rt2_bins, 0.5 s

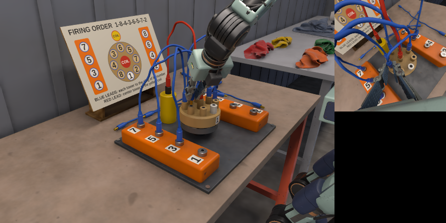R 412 362 980, 53 -33 -78, -54 -84 -1, 16. Base. Camera -32 1007 1311, 58 -68 -45, -76 -65 0

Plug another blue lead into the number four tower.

0 128 128 119 129 128 129 255 128 128 128
